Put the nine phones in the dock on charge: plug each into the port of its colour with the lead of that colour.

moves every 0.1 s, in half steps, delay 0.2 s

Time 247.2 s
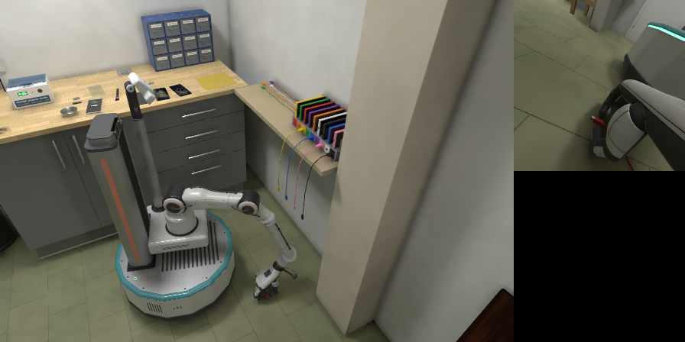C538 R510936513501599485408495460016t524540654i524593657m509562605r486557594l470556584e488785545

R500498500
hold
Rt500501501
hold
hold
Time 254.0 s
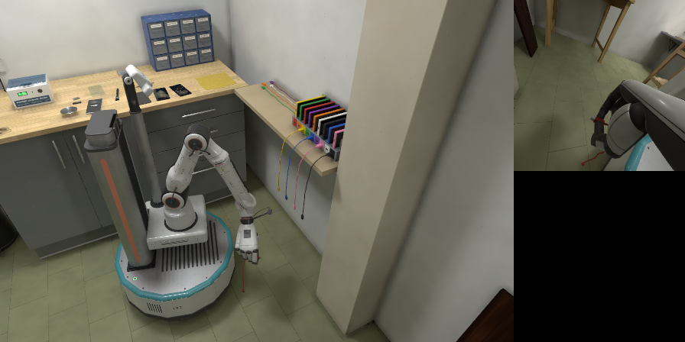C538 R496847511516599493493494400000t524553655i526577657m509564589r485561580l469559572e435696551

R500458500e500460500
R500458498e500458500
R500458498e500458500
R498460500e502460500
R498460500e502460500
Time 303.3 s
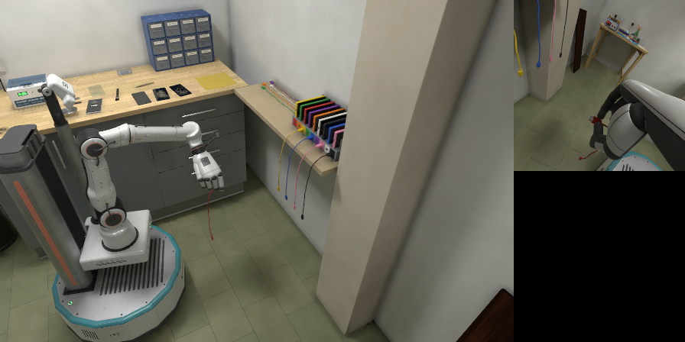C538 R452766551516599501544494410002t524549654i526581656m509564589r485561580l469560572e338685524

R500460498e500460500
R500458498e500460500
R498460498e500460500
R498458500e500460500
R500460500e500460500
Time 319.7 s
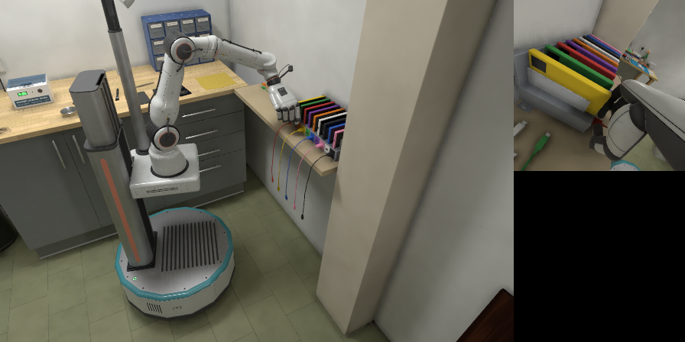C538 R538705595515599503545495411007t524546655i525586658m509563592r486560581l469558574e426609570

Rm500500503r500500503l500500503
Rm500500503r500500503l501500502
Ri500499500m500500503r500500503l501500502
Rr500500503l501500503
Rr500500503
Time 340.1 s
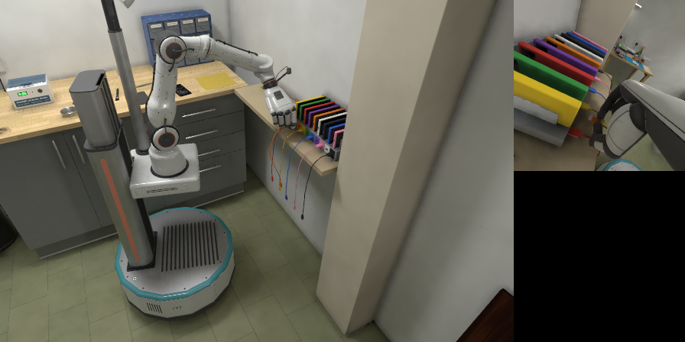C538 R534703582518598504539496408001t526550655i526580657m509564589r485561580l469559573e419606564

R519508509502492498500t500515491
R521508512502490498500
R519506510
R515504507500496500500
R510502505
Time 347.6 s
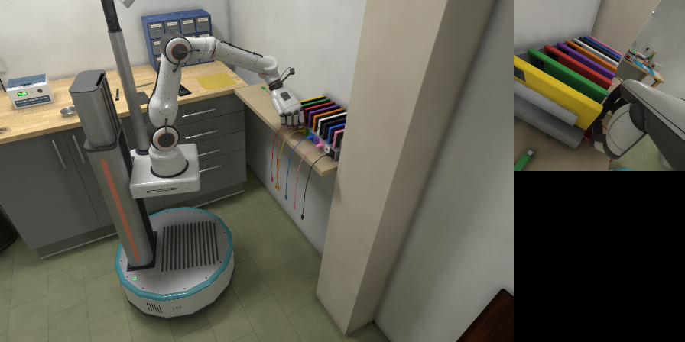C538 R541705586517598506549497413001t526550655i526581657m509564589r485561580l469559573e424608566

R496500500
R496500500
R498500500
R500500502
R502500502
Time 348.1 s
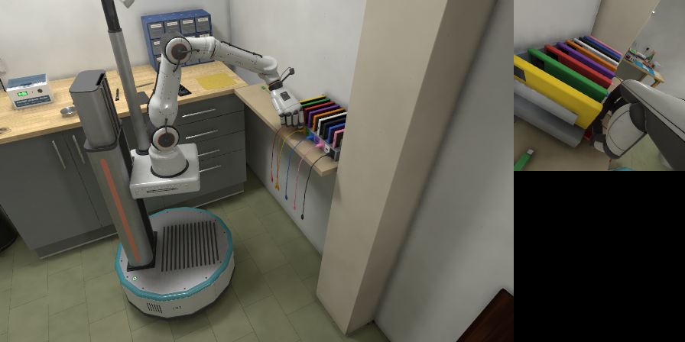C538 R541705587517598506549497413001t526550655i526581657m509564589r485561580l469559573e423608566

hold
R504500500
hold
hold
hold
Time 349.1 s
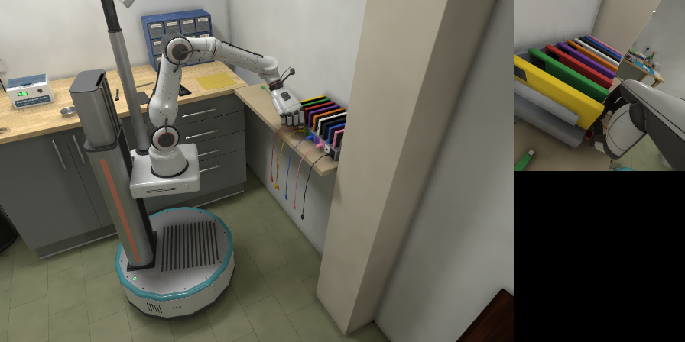C538 R541705587517598506549497413001t525550655i526581657m509564589r485561580l469559573e424608566

hold
R504498500
hold
hold
R500498500
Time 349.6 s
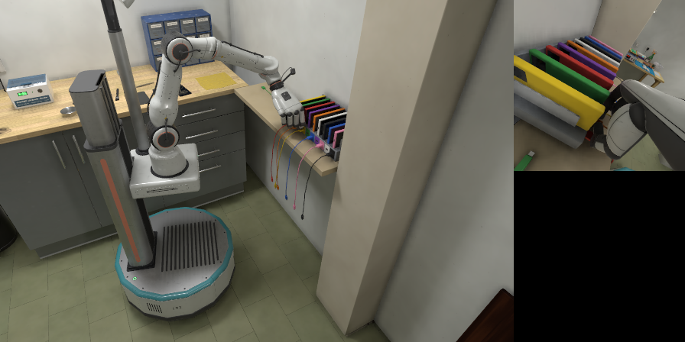C538 R542705587517598506549497413001t524550655i526581657m509564589r485561580l469559573e424608566

hold
hold
R500498500t501513494i502488494
R502496502
hold
hold
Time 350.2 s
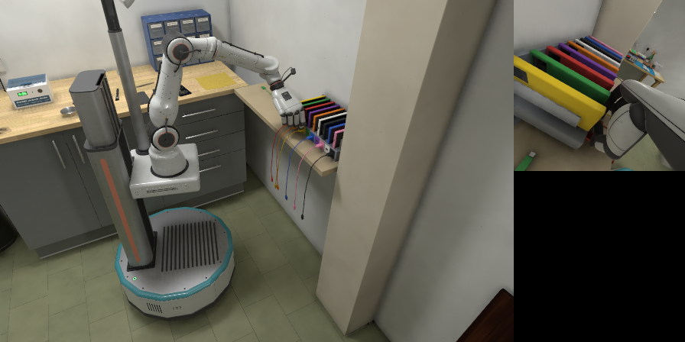C538 R542705587517598506549497413001t524550655i526581657m509564589r485561580l469559573e425608566

R502498500
hold
R502498500
hold
hold
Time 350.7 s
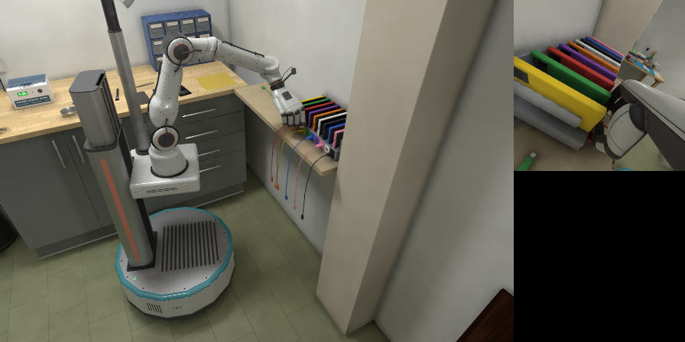C538 R543705587517598506549497413001t523550655i525581658m509564589r485561580l469559573e425608566

hold
R500498502t504513494
R500498504
hold
hold
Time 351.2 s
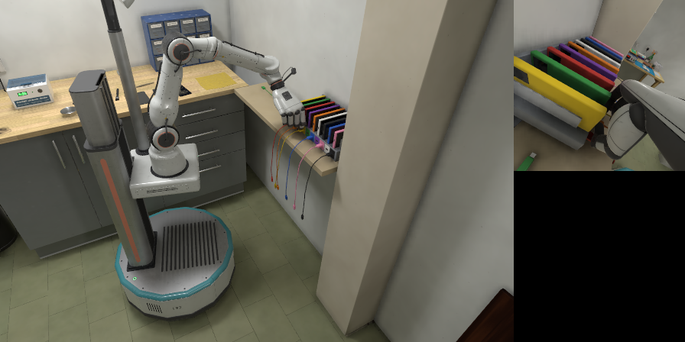C538 R543705587517598506548497413001t523550655i525581658m509564589r485561580l469559573e425608566

R500498498
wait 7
Rt504512494
Rt502506497i501494497
R500498502t500499500i500501500r501500500l499500500
hold
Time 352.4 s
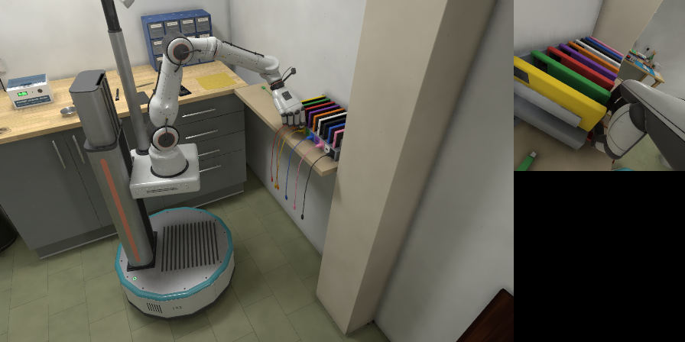C538 R543705587517598506549497413001t524550655i525581658m509564589r485561580l469559573e425608566

Rt499498500i500502500
Rt500496500i500505500m500499503r500499502l501500502
Rt500494500i499507499m500499508r499498506l502498505
Rt501496500m500497511r499498505l502497508
Rm500498510r500498509l501498504
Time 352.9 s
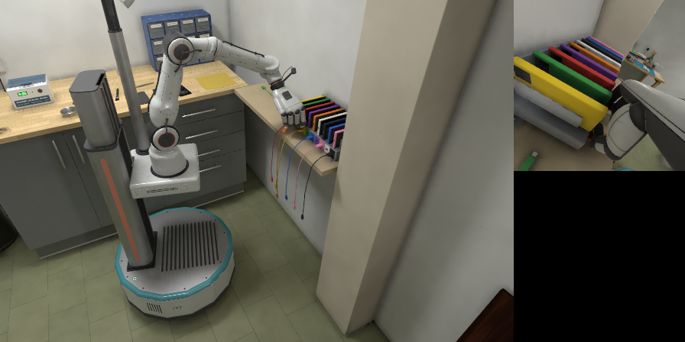C538 R543705588517598506549497413005t523548654i525585658m509563591r486560581l468559573e425608567

Rm500500508l501497505
Ri500499500m500500503r500499507l501498504
Rt501499501i500499500m500501503r500500503
Rr500500503l501500502
Rl500501502
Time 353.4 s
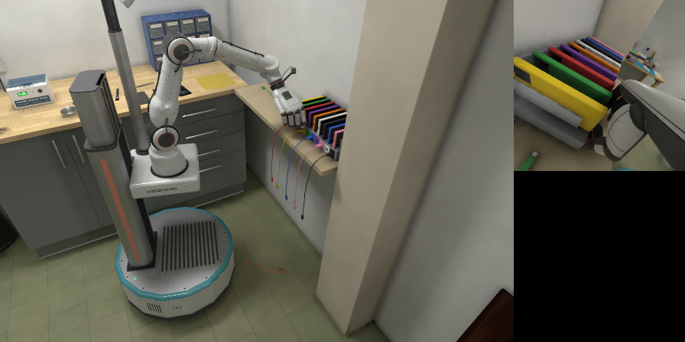C538 R543705588517598506549497413009t524545654i525589657m509561603r486557592l470555582e425608566

hold
R498500498l500501501
Rm500500501
R498498496
R496494496
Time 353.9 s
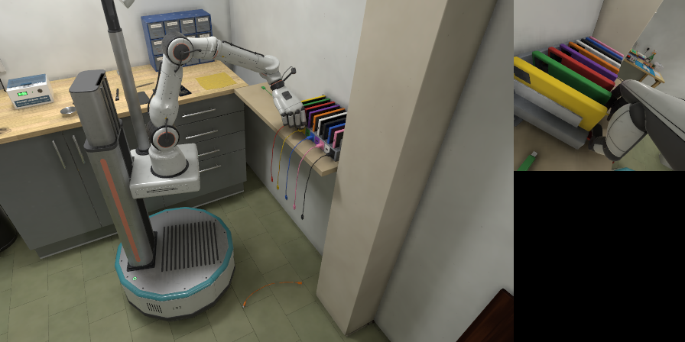C538 R543705587517598506549497413009t525545655i525589657m509562605r486558594l469555585e425608566

R490494495500502500500t499500501
R481494493502506500500t499500500
R477496490502510500500
R477498488502512500500
R479500490502510500500
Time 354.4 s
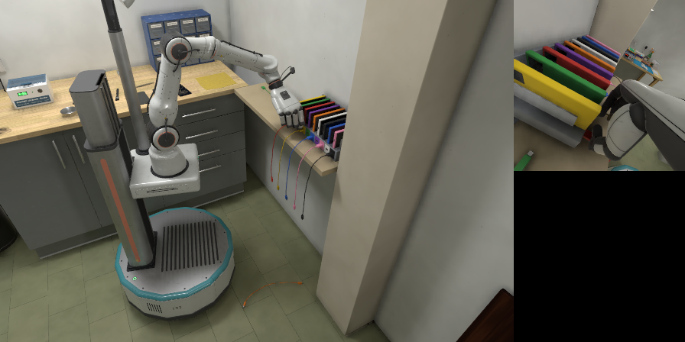C538 R540704586517598506546498411010t524544655i525589657m509562605r486558594l469556585e423608566

R485502493500508500500
R492502497
R496502498500502502500
hold
hold
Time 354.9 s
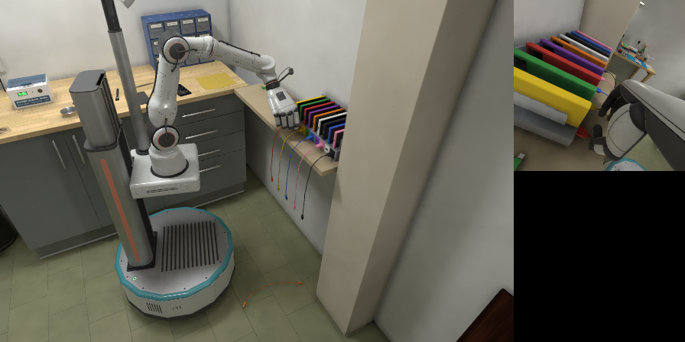C538 R536705585518598506540498408009t524544655i525589657m509562605r486558594l469556585e421607565

hold
hold
hold
hold
hold
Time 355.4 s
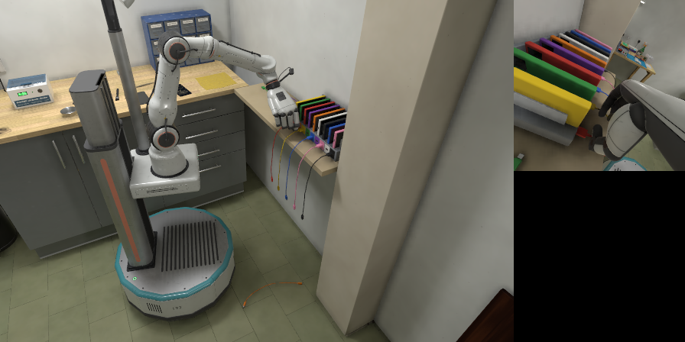C538 R536705585517598506539498408009t524544655i525589657m509562605r486558594l469556585e422607565

hold
R500496498t500498500i500503500
R498492498
R490482499
R482474499
R470464498
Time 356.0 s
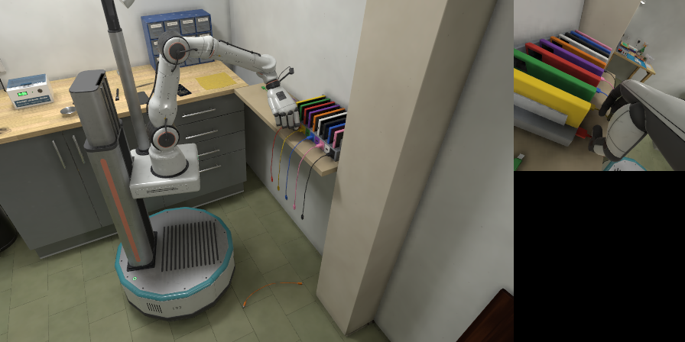C538 R536704585517598506539498408012t524543655i525591657m509562605r486558594l469556585e422607565

R460456501500498500500
R448450508500496500500
R441448517500492500500
R442448531498482500500
R448450546498472502500
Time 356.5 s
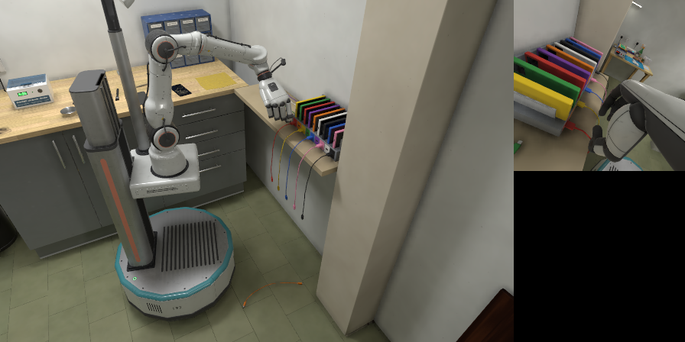C538 R526693586518598506541498409013t524542655i525591657m509562605r486558594l469556585e412605561

R455456562498464502500
R460460576498456500500
R463462583498452500500
R465462585498450500500
R467462585498448500500
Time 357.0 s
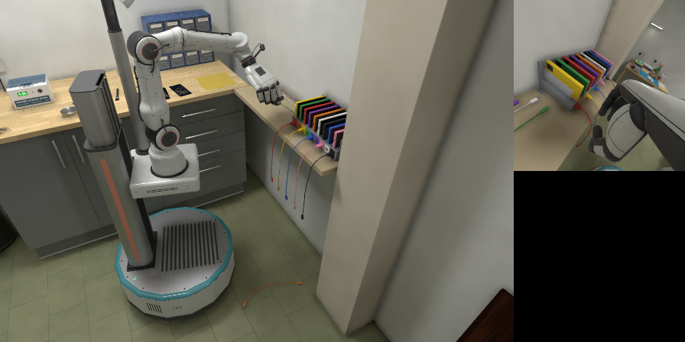C538 R513681601516598509567495426013t524542655i525591657m509562605r486558594l469556585e399603553

R468466581498452500500
R473470568500460500500
R478476554500468502500
R485484535502478502500
R492490521502486500500
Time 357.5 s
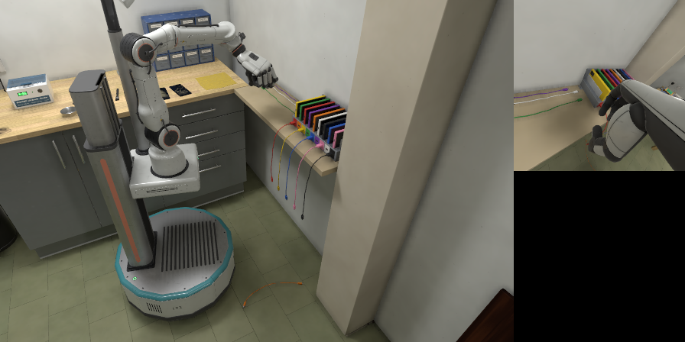C538 R504672622512599511591493460013t524542655i525591657m509562605r486558594l469556585e394604549

R497494508
R498498502502498500500
hold
hold
hold
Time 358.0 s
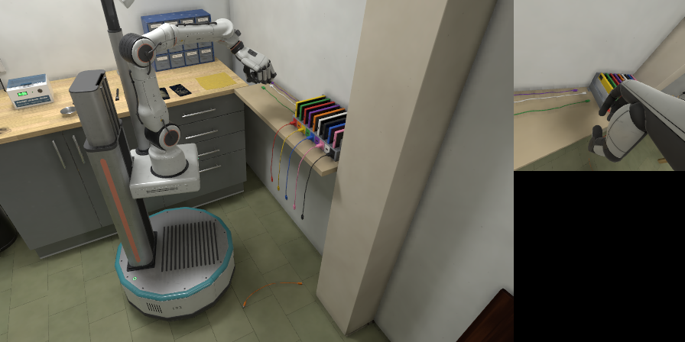C538 R502670627511599512594493468013t524542655i525591657m509562605r486558594l469556585e394604548

hold
hold
R502500498
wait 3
R501498490500502500500
R504498480500506500500
R507498461500512500500
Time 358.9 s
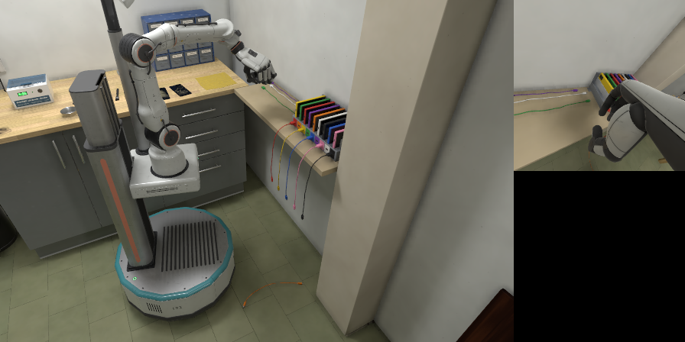C538 R503671627511599512594494468013t524542655i525591657m509562605r486558594l469556585e394604548

R512500445500518500500
R516500426500526500500
R521498410500534500500
R523498392500538500500
R526502375500544500500
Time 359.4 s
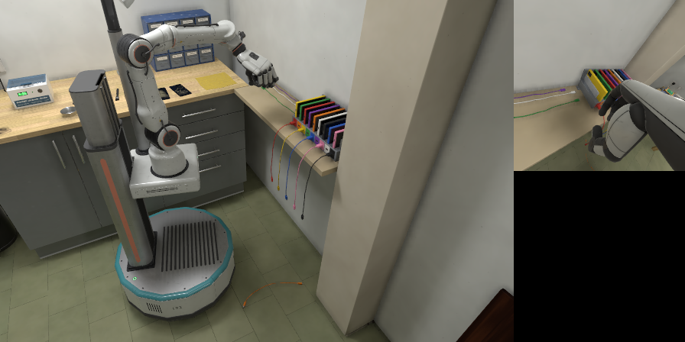C538 R506671615512599511589494455013t524542655i525591657m509562605r486558594l469556585e392604547

R521508370498546500500
R514516370496546500500
R506524371496544500500
R498532372498542500500
R488542373498542500500
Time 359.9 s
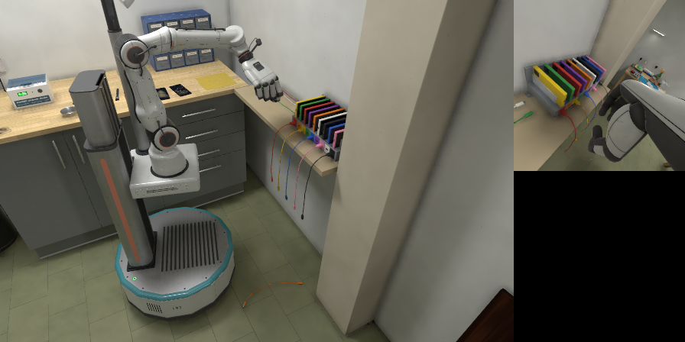C538 R512672583516599507565495424013t524542655i525591657m509562605r486558594l469556585e389604548

R480550375496542500500
R474554380496540500500
R470560380496540500500
R471566386496540500500
R471572396496540500500
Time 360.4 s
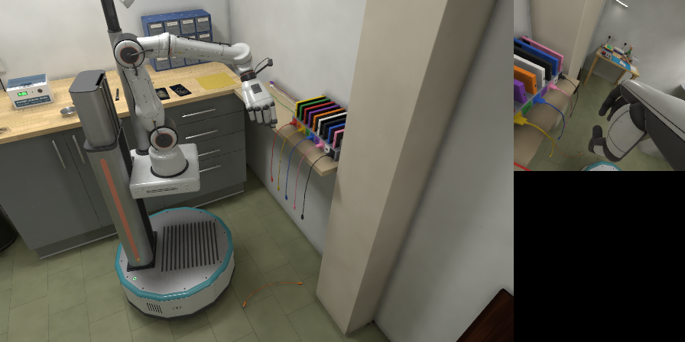C538 R509684549517599502533496406013t524542655i525592657m509562605r486558594l469556585e386605550

R472584404496544500500
R473592412496546500500
R474602424496546502500
R475612434498546502500
R475620444498548500500
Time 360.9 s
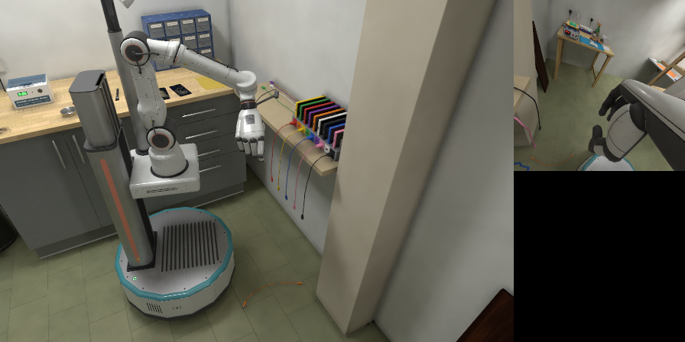C538 R502705522516599495495496400013t524542655i525592657m509562605r486558594l469556585e394604553

R474626450498550500500
R476626454498550500500
R476628454498550500500
R477624460498548502500
R479624466500548502500t500499500i499501500
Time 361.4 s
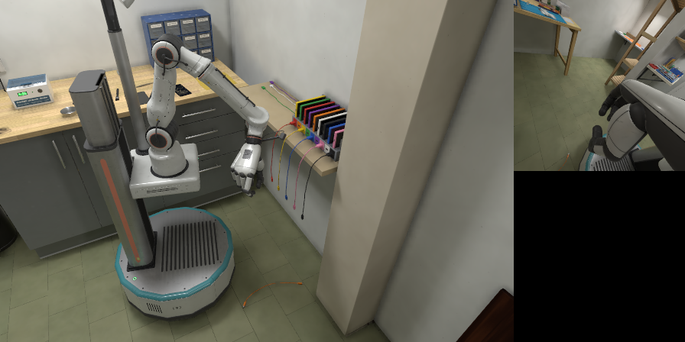C538 R496737506512599489452496412013t524542655i525592657m509562605r486558594l469556585e424607551

R484618473500548500500
R482618481500550500500
R485614489500548500500
R488616495500548500500
R492612499502548498500
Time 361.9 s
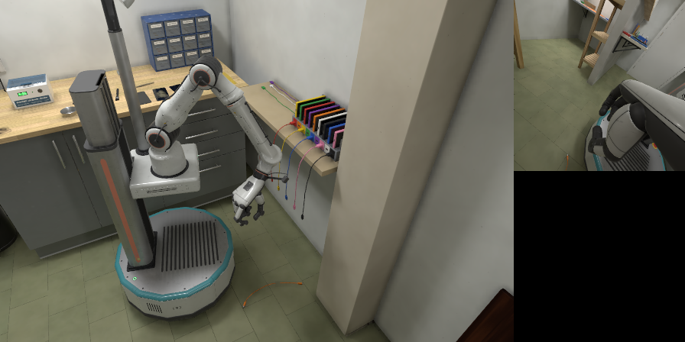C538 R491770497505599485418495443014t524541655i524592657m509562605r486558594l469556585e455625541

R492610503502548498500
R492608503502548498500
R492606503502546500500
R492594503502542498500
R494582502502536498500
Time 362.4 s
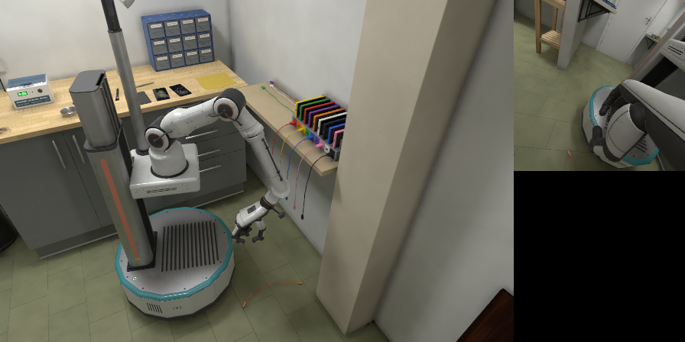C538 R488802497497599483401494487015t524541655i524592657m509562605r486558594l469556585e475652530

R496564502502528498500
R496550500504522496500
R498532500502516496500
R498518500502508498500
R500506500
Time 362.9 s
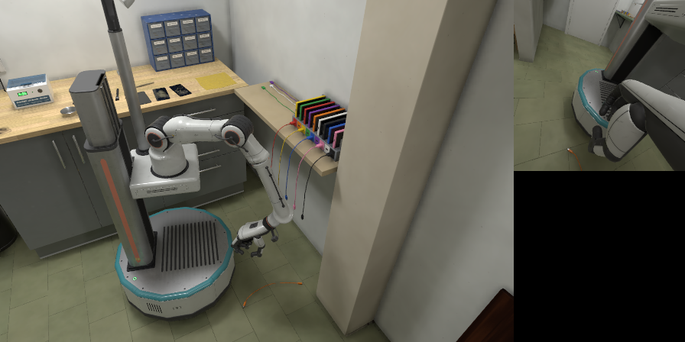C538 R486824497491599486402494520015t524541655i524592657m509562605r486558594l469556585e480673522

hold
R500498500500500498500
hold
hold
hold
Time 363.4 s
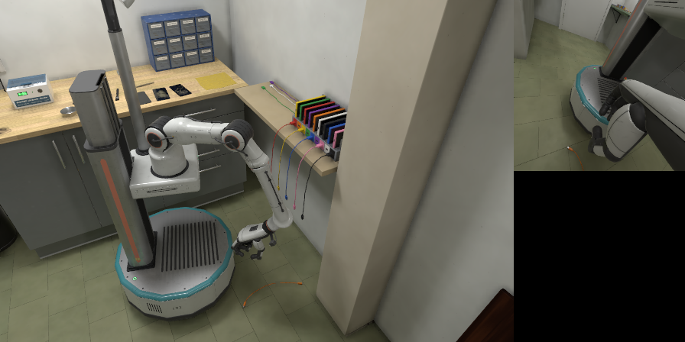C538 R486826497492599487403495523015t524541655i524592657m509562605r486558594l469556585e480675520

hold
R498498502
hold
R498498502
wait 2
R500498500
hold
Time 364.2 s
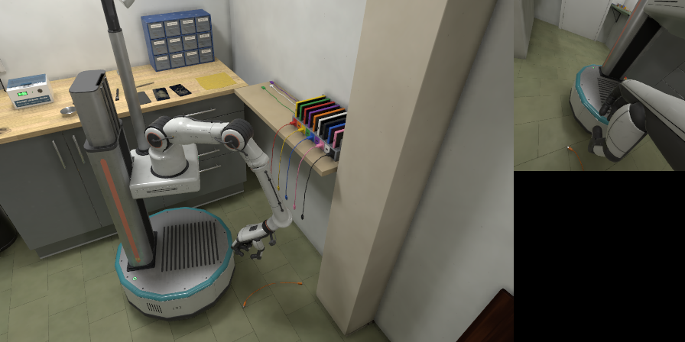C538 R486826497492599487403495523015t524541655i524592657m509562605r486558594l469556585e480675521

R500504500e500506500
R498512500e500514500
R498520500e500522500
R498524500e500526500
R500530500e500532500
R500538502e500540500
R498544502e500546500
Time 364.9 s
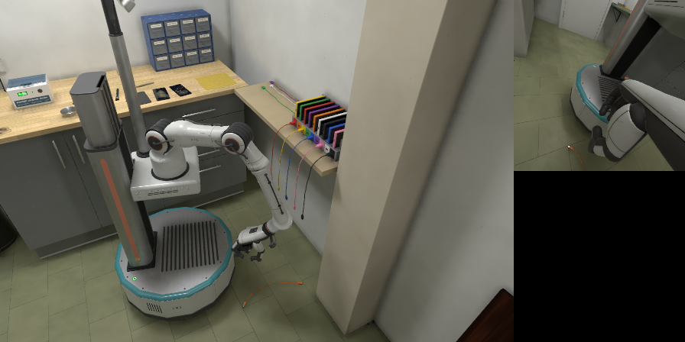C538 R486831497492599487403495523015t524541655i524592657m509562605r486558594l469556585e480679521

R498548500e500550500
R498554500e502554498
R500544500e500546498
R500540500e500542500
R500540500e500542500
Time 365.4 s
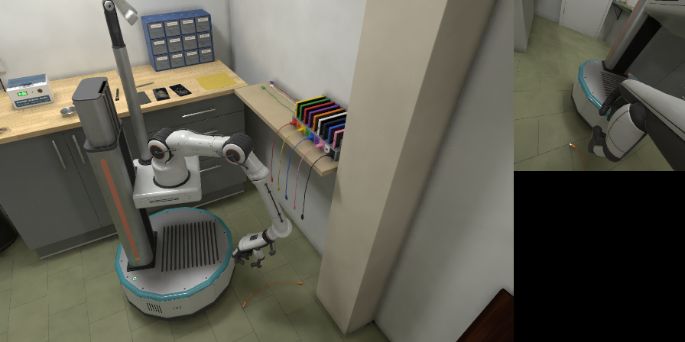C538 R486843497492599487403495523015t524541655i524592657m509562605r486558594l469556585e480692521

R498544500e500546500
R500542500e500544500
R500542500e500544500
R498542500e500544500
R498544500e500546500
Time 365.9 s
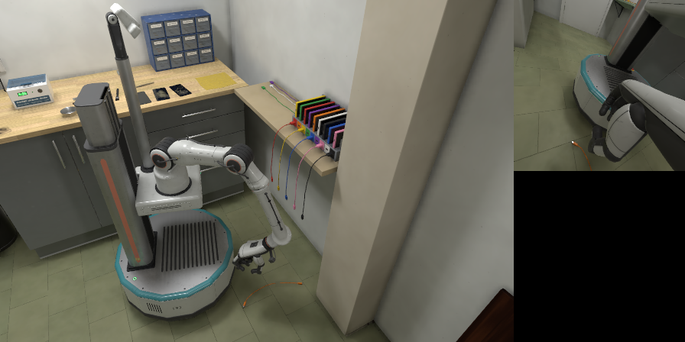C538 R486855497492599487403495523015t524541655i524592657m509562605r486558594l469556585e480704520

R500544500e500546500
R500540500e500544500
R498542500e500544500
R500544500e500544500
R498544502e500546500
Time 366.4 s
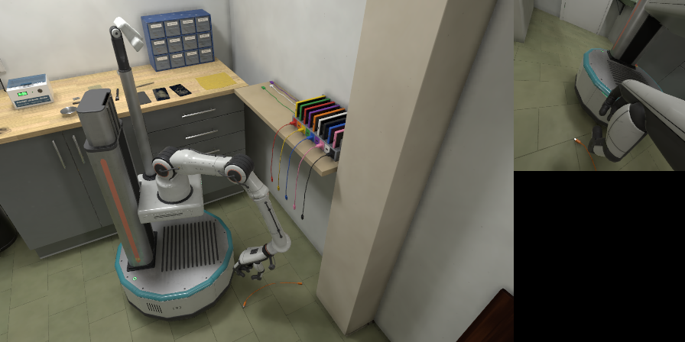C538 R486868497492599487403495523015t524541655i524592657m509562605r486558594l469556585e480716520

R500542502e500544500
R500544500e500546500
R500544500e500546498
R498540500e500542498
R500538500e500538500
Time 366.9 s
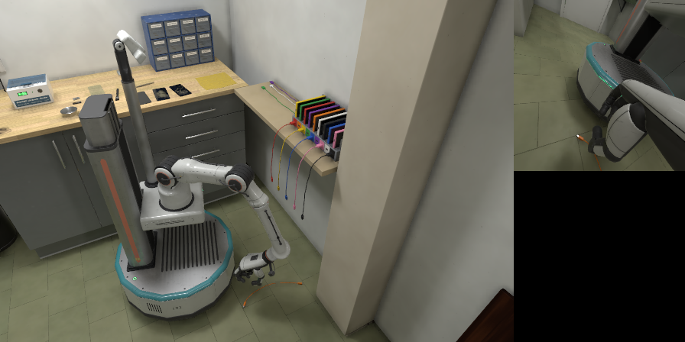C538 R486880498492599487403495523015t524541655i524592657m509562605r486558594l469556585e480728521

R500536500e500538500
R500536500e500538500
R500534500e500536500
R500534500e500536500
R498536500e500538500
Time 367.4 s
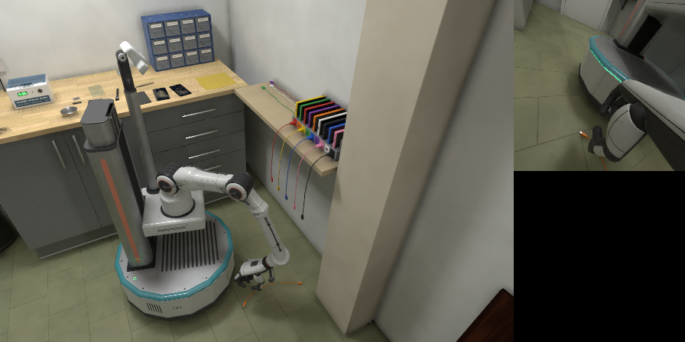C538 R486891498492599487403495523015t524541655i524592657m509562605r486558594l469556585e480739521

R498540500e500540500
R500538500e500540500
R500540500e500542500
R500538500e500542500
R500542500e500544500
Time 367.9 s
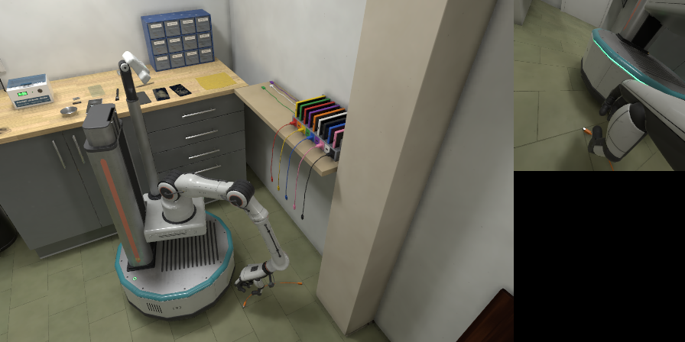C538 R486901498492599487403495523015t524541655i524592657m509562605r486558594l469556585e480750520

R500542500e500544500
R498542500e500544500
R498540500e500542500
R500536500e500538500
R500528500e498532500
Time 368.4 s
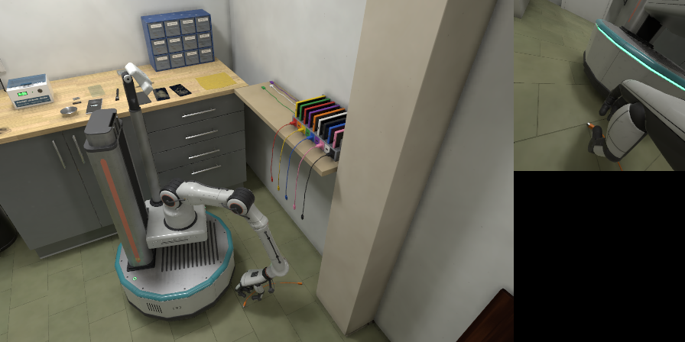C538 R486913497492599487403495523015t524541655i524592657m509562605r486558594l469556585e480761521

R500522500e498524500
R500514500
R500506500e500510500
hold
hold
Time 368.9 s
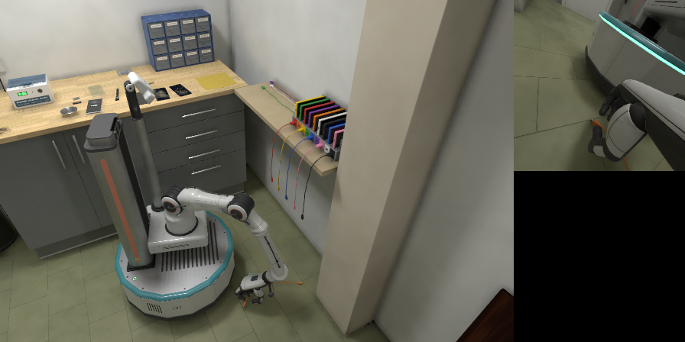C538 R486920497492599487403495523015t524541655i524592657m509562605r486558594l469556585e480769521

R502498500
hold
hold
R494510504500502500500t500499499i500501499
R487520511500506500500
R479530516500508500500i500501500
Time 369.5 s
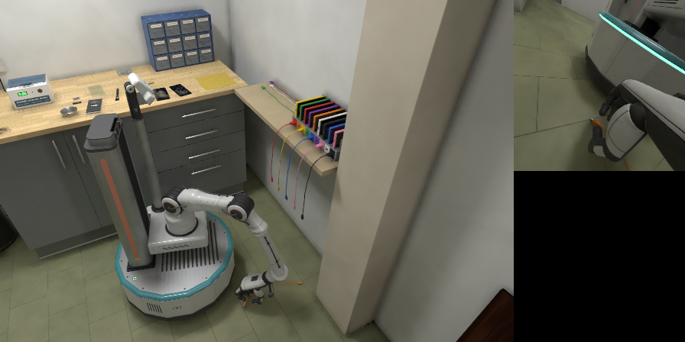C538 R486920498492599487403495523015t524541655i524592657m509562605r486558594l469556585e480769521

R475536518500510500500t500499500
R481538516500508500500
R491534509
R498528504502502498500
R504522500
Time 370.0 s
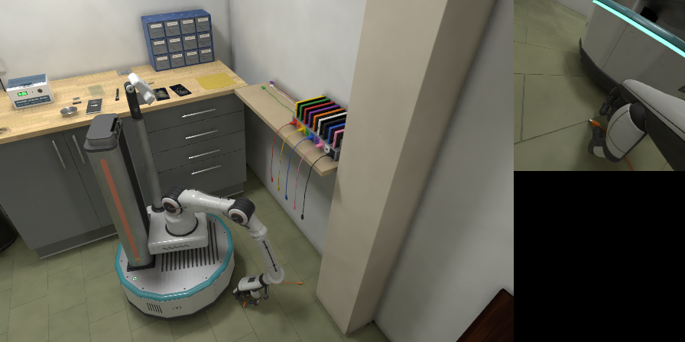C538 R481929501490599487405495530016t524540654i524594657m509562605r486558594l469556585e480775520

R510514495
R514506495500500500500
R518500495
R518500495
R514500495
